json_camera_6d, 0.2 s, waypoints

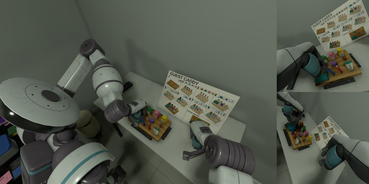R 255 223 569, 14 65 75, 10 -76 64, 4, tips 21 41 153, 24 76 155, 9 54 93. L 21 144 763, 18 61 77, -52 72 -46, 0, tips 20 -42 153, 25 -69 155, 9 -56 79. Camera 1634, -13 -65 -74
{"right": {"position": [0.255, 0.223, 0.569], "rotation": [-0.985, 0.013, 0.171, 0.102, -0.758, 0.644], "gripper": 0.004, "thumb": [0.021, 0.041, 0.153], "index": [0.024, 0.076, 0.155], "middle": [0.009, 0.054, 0.093]}, "left": {"position": [0.021, 0.144, 0.763], "rotation": [0.839, 0.316, -0.444, -0.515, 0.725, -0.458], "gripper": 0.000, "thumb": [0.020, -0.042, 0.153], "index": [0.025, -0.069, 0.155], "middle": [0.009, -0.056, 0.079]}}

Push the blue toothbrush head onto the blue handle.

{"right": {"position": [0.254, 0.223, 0.569], "rotation": [-0.985, 0.013, 0.171, 0.102, -0.758, 0.644], "gripper": 0.004, "thumb": [0.021, 0.040, 0.153], "index": [0.023, 0.076, 0.155], "middle": [0.009, 0.054, 0.092]}, "left": {"position": [0.021, 0.145, 0.765], "rotation": [0.839, 0.316, -0.443, -0.515, 0.725, -0.458], "gripper": 0.000, "thumb": [0.025, -0.069, 0.143], "index": [0.030, -0.041, 0.143], "middle": [0.009, -0.056, 0.079]}}
